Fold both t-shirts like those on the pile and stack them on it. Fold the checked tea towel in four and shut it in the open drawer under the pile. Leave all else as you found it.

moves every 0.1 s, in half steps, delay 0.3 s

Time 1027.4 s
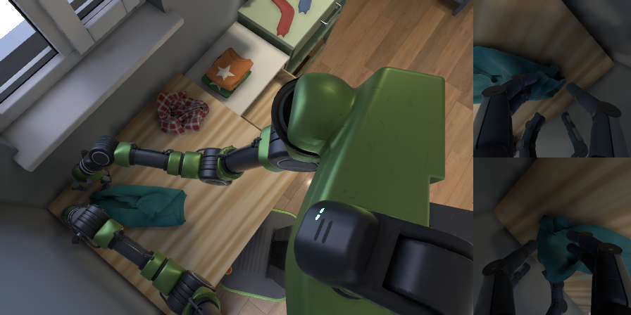C574 R379762296480596480589526537045t500468645i512530647m488530647e492716301 L378762272485597518402483510045t500532646i512470647m488470647e476716211

R519496504 L520498494503494498500
hold
hold
hold
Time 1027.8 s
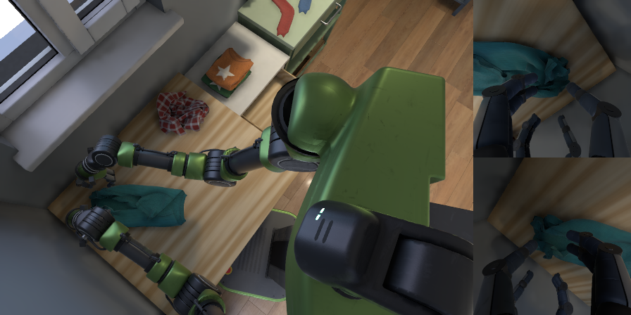C574 R384760298485597482595519526045t500468645i512530647m488530647e495718300 L384760270487597520401486501045t500532646i512470647m488470647e479718209

hold
hold
hold
hold
hold
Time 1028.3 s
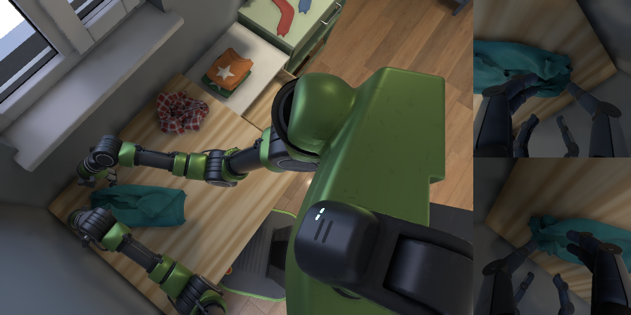C574 R385760298486597483595518525045t500468645i512530647m488530647e495718300 L385760270487597521401486500045t500532646i512470647m488470647e480719209

R524500497i500499500m500499500 L527500497499502498500t500499500i500501500m500501500
R550502497502498499500t500505499i500496499m500496499 L550502497497504499500t500495499i500504499m500504499
R575506495503496498500t500503500i500498500m500498500 L575504495494506499500t500498500i500502500m500502500
R588504494506494499500t500506499i500495499m500495499 L586504494494506499500t500495499i500504499m500504499
R596506494506494499500t500499500i500500501m500500501 L596504494494508499500t500501500i500500501m500501500
R601508496506494499500t500499500m500501500 L600506494493508497500t500501500m500500501
R606508495505494497500i500501500m500501500 L606508495493508497500i500499500m500499500
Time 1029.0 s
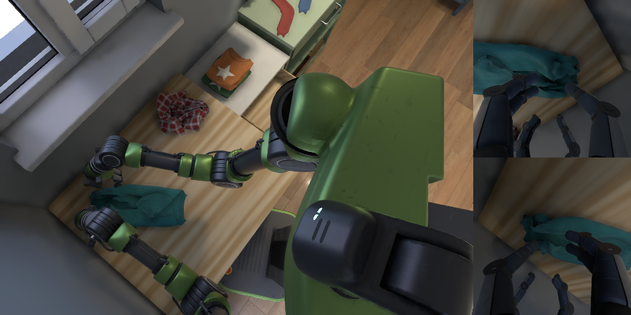C574 R392761298487598483595517526040t500471645i512528646m488528646e501721299 L391761270488597520401487502040t500529645i512472646m488472646e485721207

R610508495505492497500t500499501 L607508494492510498500
R612508494507492496500 L612508494492510498500
R613508493507492496500 L612506494492510498500
R611508492505494497500 L609506493493508497500
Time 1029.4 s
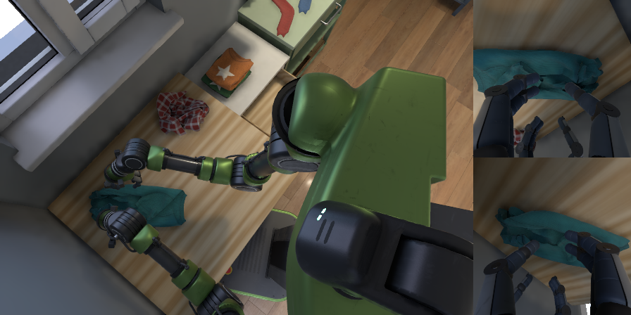C574 R409762297488598486594516530039t500471645i512528647m488528647e517725297 L408762268489598516401488507040t500529645i512472647m488472647e495724201

R607508494505494497500 L606506492493508497500
R600508494505494497500 L600508494493508497500
R594506495505494497500 L594508495493508497500
R584506495505494497500 L584506495493508497500
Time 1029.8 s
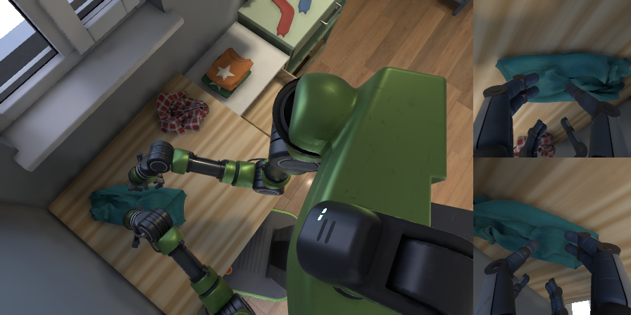C574 R426763296490599489593513534040t500471646i512527646m488528646e535727295 L425763267491599512401489512040t500529645i512472646m488472646e506726194

R573504497503494498500 L572504495495508496500
R548502498 L549502495496504498500
hold
hold
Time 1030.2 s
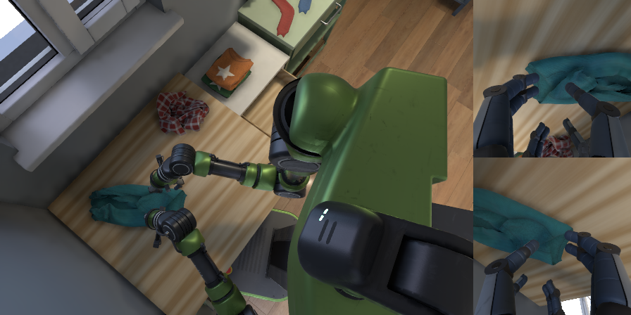C574 R445765295492599492592510538040t500471646i512527646m488528646e550725292 L444765266492599509402491518040t500529645i512472646m488472646e512727187

R502500499
L500500500
hold
hold
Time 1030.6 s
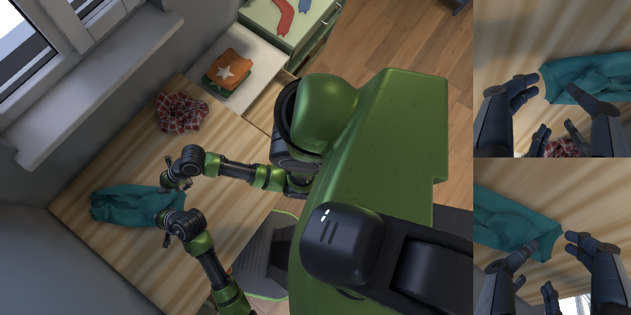C574 R451765295492599493591510540040t500471646i512527646m488528646e556724291 L451765266493600507402492520040t500529645i512472646m488472646e513727184

L503500501
hold
L503500501
hold
hold
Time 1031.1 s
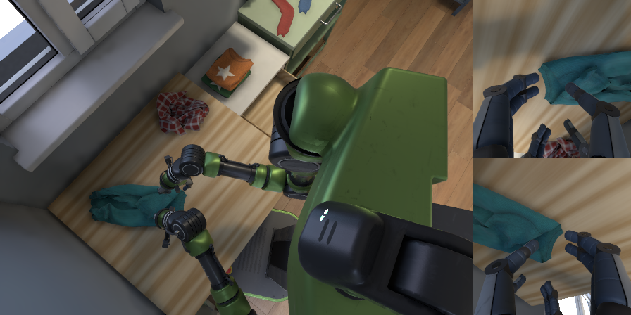C574 R452765294493599493591510540040t500471646i512527646m488528646e556724291 L451765266493600507402492520040t500529645i512472646m488472646e513727184

R502506499503496501500t500502499 L505502497500508500500t500495500i500504500m500504500
R502512499503492501500t500508498i500495499m500495499 L508508495498514501500
R503522498503486501500t500504500i500497500m500497500 L512516493497520502500i500504500m500504500
R503528498503484501500t500506499i500495499m500495499 L512524493497524502500t500497500
R504536500503482501500t500514495i500488497m500488497 L512534493497526502500t500491497i500507498m500507498
R504542500503484501500t500502500i500499500m500498500 L510540494497528502500t500498500i500501500m500501500
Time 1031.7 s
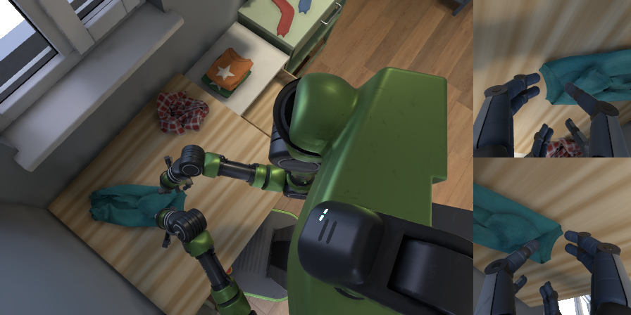C574 R451766295493600494590509542037t500473645i512527646m488527646e556724291 L451766266494600507403492524035t500526645i512474646m488474646e513727183

R503546501503486501500t500508498i500494499m500494499 L507546496497526502500t500493498i500505499m500505499
R502548499503488501500t500492503i500505502m500505502 L505550497497522502500t500504501i500498501m500498501
R502546499 L503552498t500504501
R502544499 L502550499
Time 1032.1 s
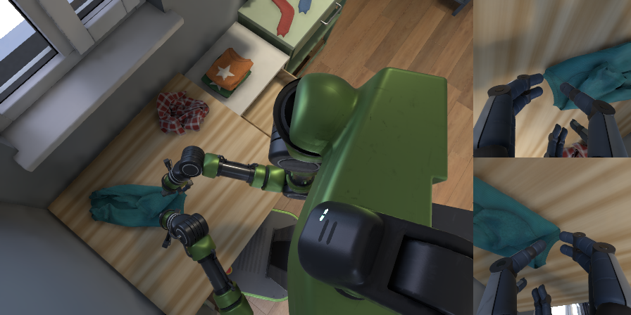C574 R452772294493600495586509551017t500484642i512518644m488518645e556724291 L453771265493600505408492538023t500520644i512479645m488479645e515726180

R502530499 L502534499
hold
L502504499
hold
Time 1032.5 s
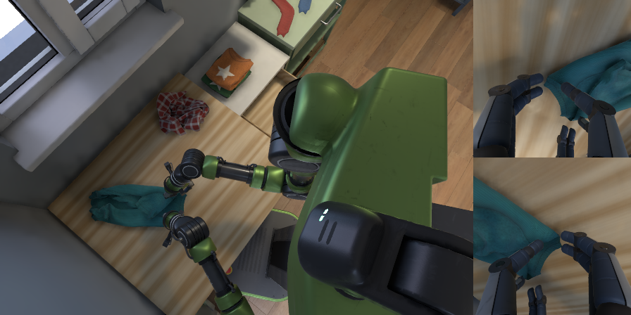C574 R452781294493600495583508555028t500477645i512522646m488522646e555724291 L453780264493600504412492547028t500523645i512478646m488478646e516726179

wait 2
R502500499 L500500500
R502502499 L500504500
R502506499 L500506500
R502506499 L502506499
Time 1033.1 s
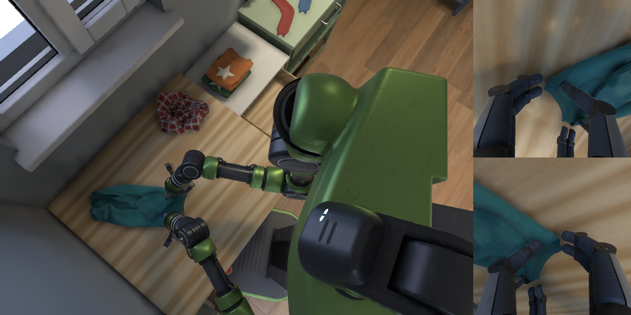C574 R452783294493600495583508555030t500476645i512523646m488523646e555724291 L453783264493600504412492547029t500524645i512477646m488478646e516726179

R502506499 L502506499
R500506500 L502506499
R499506498 L502506499
L500506500
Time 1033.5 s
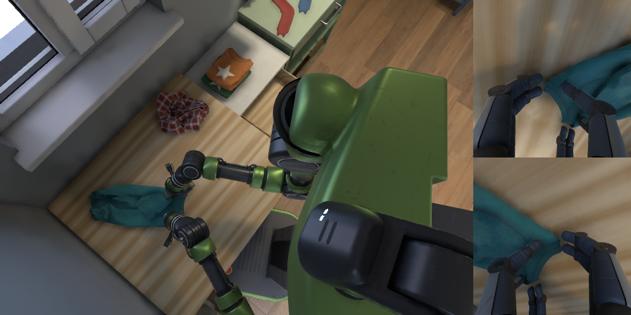C574 R452784294493600495583508555030t500476645i512523646m488523646e555724291 L453783264493600505412492547029t500524645i512477646m488478646e516726179

R502504499 L500506500
R502506499 L500506500
R502506499 L500506500
R502506499
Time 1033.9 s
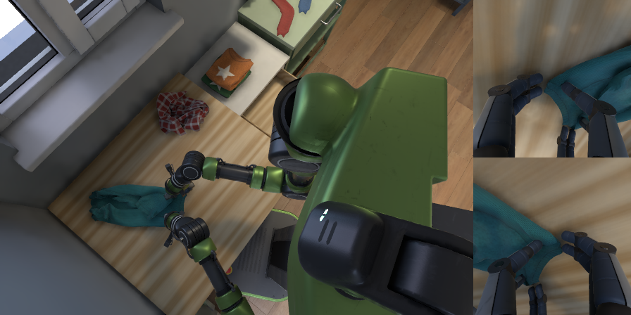C574 R452785294493600495583508555030t500476645i512523646m488523646e555725291 L453785264493600504412492547029t500524645i512477646m488478646e516726179

hold
Li500499501m500499501
hold
Rt500500501i500501501m500501501 Lt500501501
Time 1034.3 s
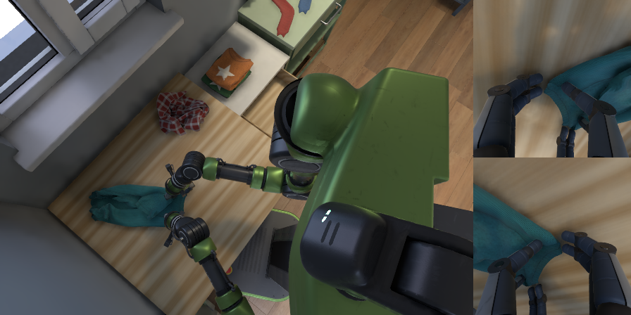C574 R452785294493600496583508555029t500476645i512523646m488523646e555724291 L453785264493600504412492547029t500524645i512477646m488478646e516726179

hold
Li500499501
Rt500502500i500499501m500499501 Lt500499500i500501501m500501501
R501506497t500504499i500498500m500498500 Lt500496499i500502500m500502500
R499506498t500508497i500495499m500495499 L500506500t500492498i500505499m500506499
R498504497t500514495i500490497m500490497 L498506501t500486495i500510497m500511497
Rt500515495i500488497m500489497 L497504502t500484494i500512496m500512496
R498502497t500518492i500485495m500485495 Lt500481492i500516495m500515495
R498500497t500518491i500485494m500485494 L498500501t500482492i500515495m500515495
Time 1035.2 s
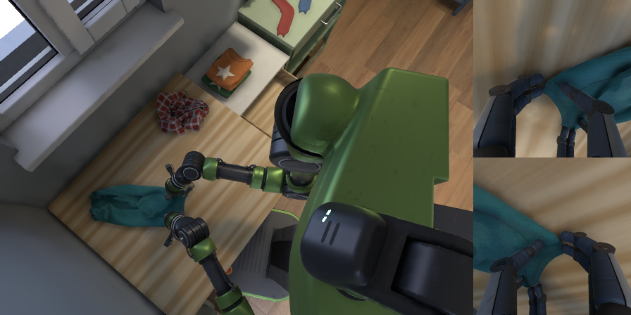C574 R452785294493600496583508555022t500481644i512520646m488520646e555725291 L453785264493600504412492547022t500519645i512480646m488480646e516726179

R498502497t500514493i500487495m500487495 L498502501i500512496m500512496
Rt500511496m500491497 L498504501t500490496i500511497m500509497
R499504498t500511495i500487495m500491497 L498506501t500489496i500512496m500510497
R498506497m500490497 L497506499t500489495i500513495m500510496
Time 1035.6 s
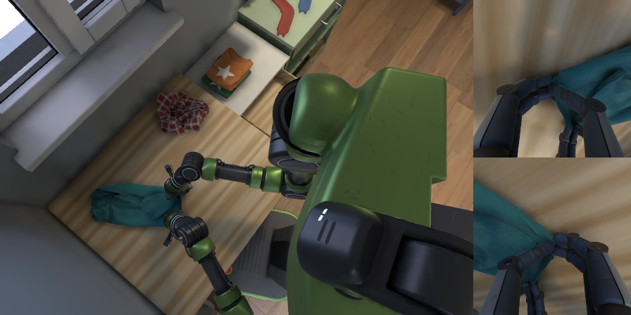C574 R451786294493600495583508555000t500496639i512510643m488507642e554725291 L452786265493600504412492547000t500503639i512491643m488494642e516726180

Rt500512494i500485495m500489496 L496506500t500488494m500510496
R498504497 Lt500488493i500515494m500510495
R496504498t500513494i500485494 L496506500
Rm500489495 L497504502
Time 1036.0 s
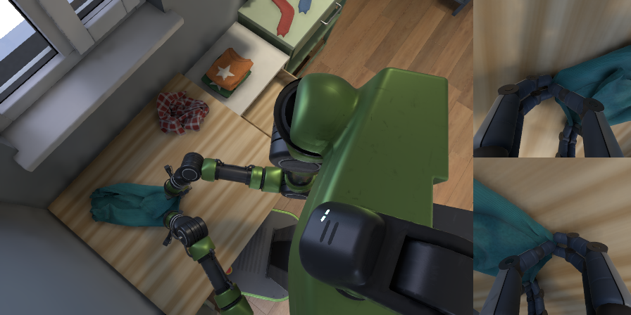C574 R451786293493600496583508555000t500496639i512510644m488507643e554725292 L452786265493600505412491547000t500502639i512491644m488496643e515726180

R496506498t500514493i500485494
hold
R499504498m500488495
hold
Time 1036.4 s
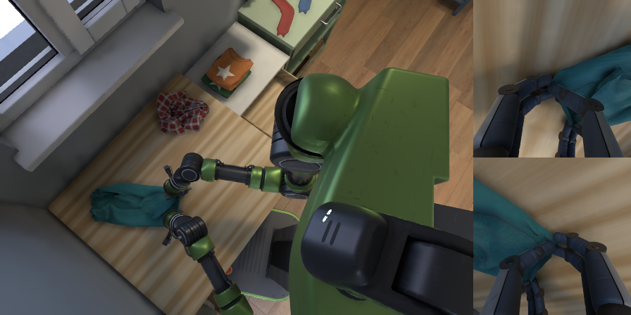C574 R450786293493600496583508555000t500496640i512510644m488506643e553725292 L451786265493600504412492547000t500502639i512491644m488496642e515726181

Ri500484493
Rm500488494
Rt500514492
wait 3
R499492498501500502500 L494494499499500503500
R497480499502502503500 L492482498498498504500
R496468500503504505500 L487468499
R496460500505504504500 L487460499498496504500t500487494m500510496
R494458501505504504500 L485458498498496504500
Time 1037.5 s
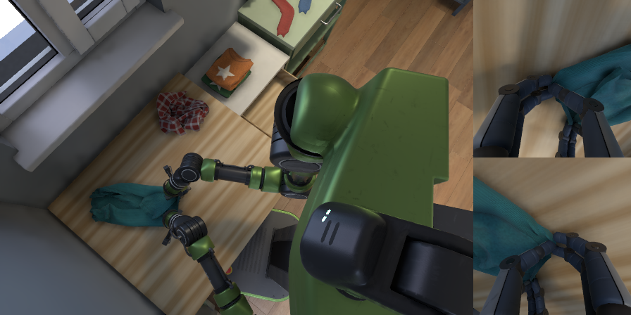C574 R450786293493600496583508555000t500496640i512510645m488506644e553725292 L451786265493600504412491547000t500502639i512492644m488496642e515727181

R489456502502504503500 L480458498498494504500t500487493
R483456503499504503500 L476456499499494503500t500486493i500516493m500511495
R475456502498506504500 L471454499501494502500
R465454501 L467454500502494503500t500486492
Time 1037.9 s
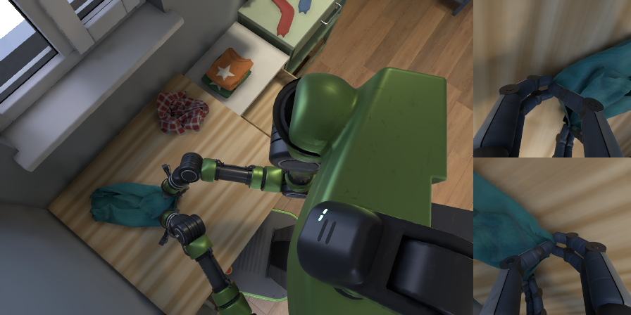C574 R449780293490600498584509554000t500496640i512510645m488505643e555725292 L448780265490599503411490545000t500502640i512492644m488497643e514727182

R460456499498506504500 L462454500502494503500i500517492m500512494
R455458500497506502500i500484493 L459458502502494503500
R455462500497506502500 L458462500502494503500
R468474499 L471474502
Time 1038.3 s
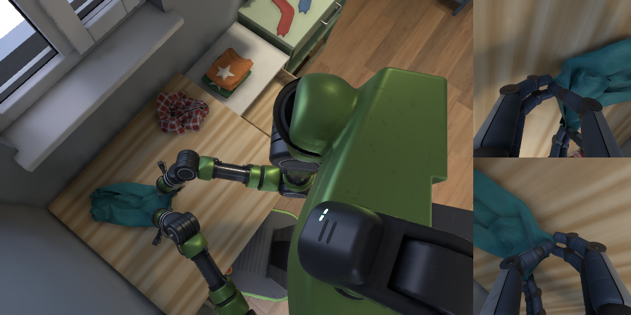C574 R445772294488599498585511551000t500496640i512510645m488505643e552725293 L443772265489599503410489542000t500502641i512491645m488497643e513727185

hold
L499496498
hold
hold
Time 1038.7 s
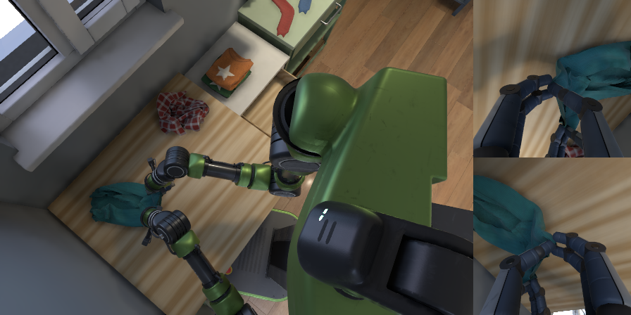C574 R437766294487599497587513548000t500496640i512510645m488505643e544726294 L436766266487599503409487539000t500502641i512492645m488497643e510727188

hold
R488490500498502501500 L488490500501498502500
R476480503497504502500 L475480502501496502500
R464472503497504502500 L463472502499494503500
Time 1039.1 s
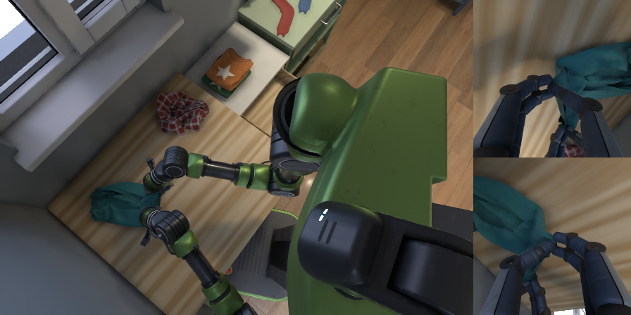C574 R437765294487599497587513548000t500496640i512510645m488505643e544726294 L436765266487599503409486539000t500502641i512492645m488497643e510727188

R462472503497504502500 L461472501499494503500
R459474502495504503500 L458474500500494504500
R456476502495506503500 L455474500500494504500
R453480501495506503500 L453478501499494506500t500485492
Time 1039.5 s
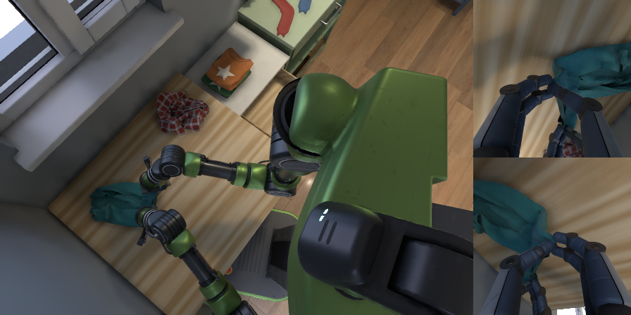C574 R433763294486599495587514546000t500496640i512510645m488505643e540727294 L432763266486599504408485537000t500502641i512492645m488497643e509727191

R449482501495506503500 L449482501499494506500
R447488502495506503500 L446490501499494506500
R446492503493506504500 L443494500500494504500i500518492
R443498503495506503500i500484493 L443500500500494504500t500485491
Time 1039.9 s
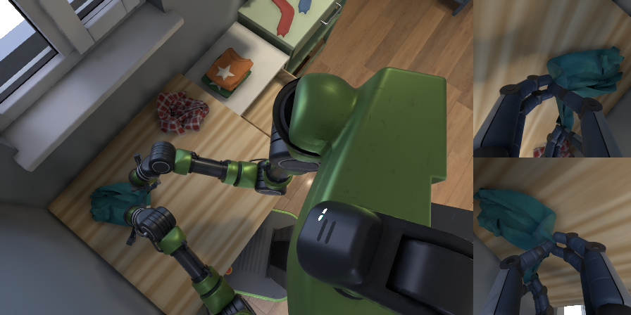C574 R425758295484599493589517543000t500496640i512510645m488505643e533727295 L424758266483599503407483533000t500502641i512492645m488497643e505726195

R440502502495506503500 L442502501499494506500
R439508500495504503500 L439506500500494507500m500513494
R437510502495506503500 L437510502500494507500
R438512503495506503500 L439514500500494504500
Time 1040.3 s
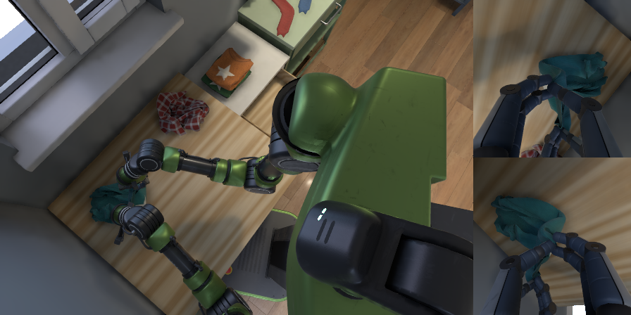C574 R415757295483598490590520539000t500496640i512510645m488505643e524726296 L414757267481598502407481530000t500501641i512491645m488497643e500725199

R440514502 L439514500500494504500i500518491
R442516501497504502500 L442516501500494504500
R445518499497504502500 L444518502499494506500
R462512500498504504500 L464514499
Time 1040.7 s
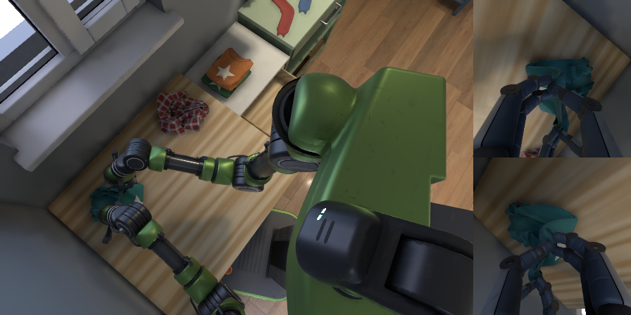C574 R404759296481597488591522536000t500496640i512509645m488505643e515725298 L403759267478597501406478527000t500502641i512492645m488497644e494724203

R481506500 L483506499
L498500497501500502500
L502498499
hold
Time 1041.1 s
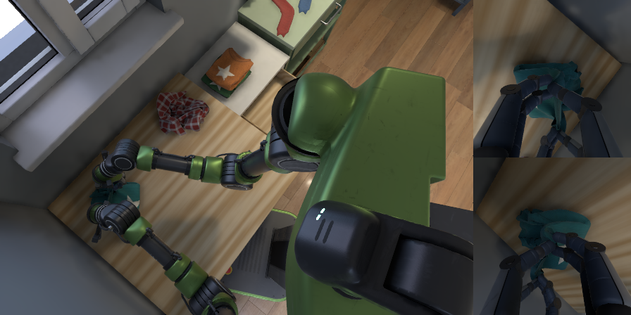C574 R394762296480597486591524533000t500496640i512509645m488505643e507723299 L393762268475597499406476524000t500502641i512492645m488498644e488722207

R500500500 L500500500
R490506499500502500500 L491504501499498503500
R478510499497504499500 L479508501
R469516500496504500500 L472514501499496506500
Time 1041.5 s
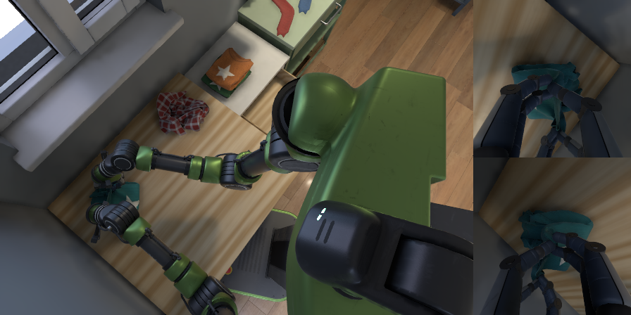C574 R394762296479597486591525533000t500496640i512509645m488505643e507722299 L392763267475597500406476524000t500502641i512492645m488498644e488722207

R465520501494504501500 L468518501499496506500
R461522501495506503500 L466520502499494506500
R461522501495506503500 L465520501499494506500
R462524500496506505500 L463522502500496507500
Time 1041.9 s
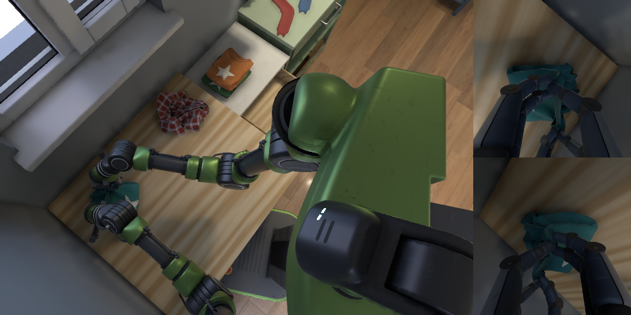C574 R390764296479597485592525531000t500496640i512509645m488505643e504722299 L389764268473596499406474523000t500502641i512492645m488498644e487721208

R462526500497504507500 L465526501500496507500
R464526499499504510500 L465526501501498509500
R465526501500504512500 L468528499499500510500
R468526499500502512500 L468528499499500510500
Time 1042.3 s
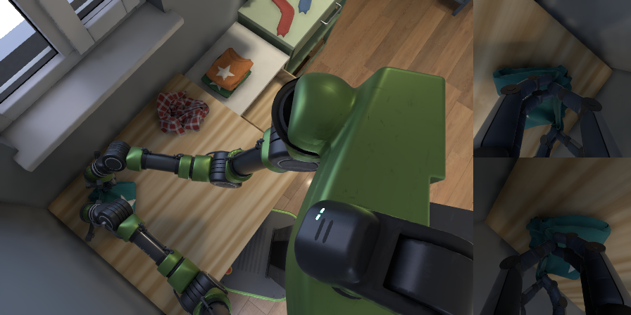C574 R383769297477596483592527527000t500496640i512509645m488505643e498719300 L383768268470595497406471520000t500502641i512492645m488498644e483719211

R471524499500502512500 L471526499501500509500
R474524500502502511500 L474524500501500509500
R478520499501502509500 L478522499
R486514500 L487514499500500504500
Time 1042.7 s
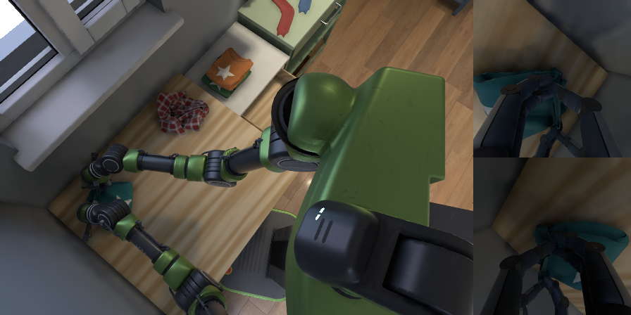C574 R376773297471594483591533525000t500496640i512509645m488505643e494717300 L376773269465594497408467519000t500502641i512492645m488498644e479717213

L494508499
hold
R502498499501500502500 L502498499
hold
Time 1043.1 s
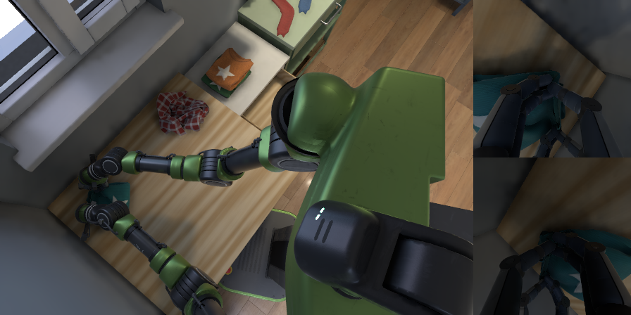C574 R372777297466593483590537524000t500496640i512509645m488505643e491716300 L372777269462592497409463519000t500502641i512492645m488498644e477716214

hold
hold
hold
hold
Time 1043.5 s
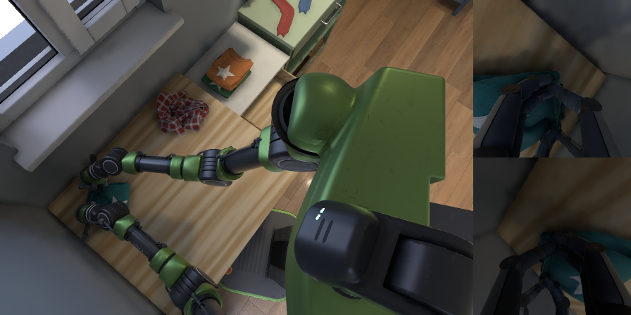C574 R372778297465592483589538524000t500496640i512509645m488505643e491716300 L372778269461592497409463519000t500502641i512492645m488498644e477716214

L501498497
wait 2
R494500499500502504500t500512494i500486494m500491496 L494500499500502504500t500488493i500516493m500510495
R487500499500502507500t500501500i500496498m500501500 L486502500501502509500t500500499i500505497m500499499
R480500498500502512500t500487504i500508501m500512502 L481502500499502510500t500515503i500492500m500486502
R477500498500502512500t500482505i500512502m500516503 L478502502501500509500t500520504i500487501m500483502
R477500498500502512500t500480505i500513502m500517504 L478500502500500507500t500522505i500485502m500484503
R480498498500502512500t500489502i500508501m500514502 L479496504501500506500t500512502i500491501
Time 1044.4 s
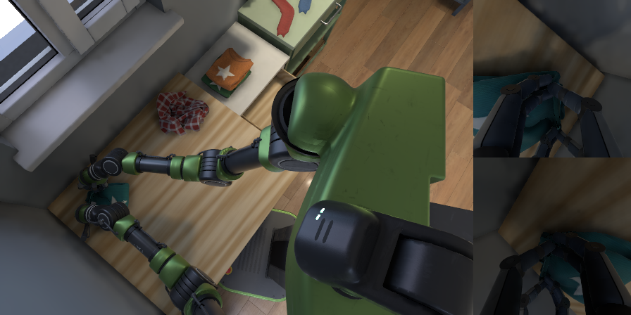C574 R371778297464592484589540524000t500496641i512509645m488505643e491716300 L371778269460591498410461520000t500502641i512492646m488497644e476716214

R482494497500502512500t500497500i500503500m500510501 L479494504500500504500t500504501m500494501
R483490499500502512500m500507501 L480490506501500506500i500500499m500496500
R482488497500502512500t500501500 L481488507500500507500t500499500i500501500m500497500
R483488499500502512500m500502501 L484488505t500499500
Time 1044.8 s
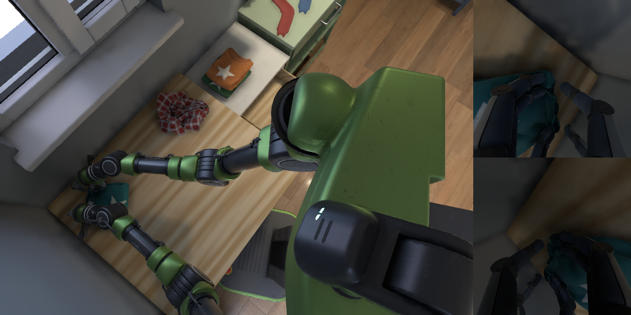C574 R366778297457589484586545523026t500477646i512521647m488520647e489715300 L366778269455589498412457520026t500523645i512479647m488481646e474714216

L489488505
R497492499500502504500m500499500 Lm500500501
Rm500497500 Lm500501500
R502496499m500495499
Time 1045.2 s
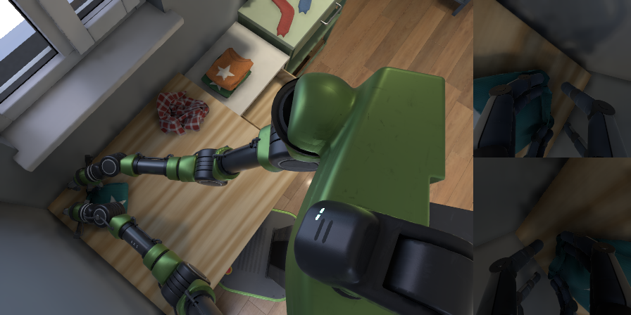C574 R363777297451586485583551522029t500478645i512521646m488526647e488714300 L363777271452588498414453520027t500523646i512479646m488478647e471712218

L503498498501500502500
Lm500501500
Rm500498500
L502498499
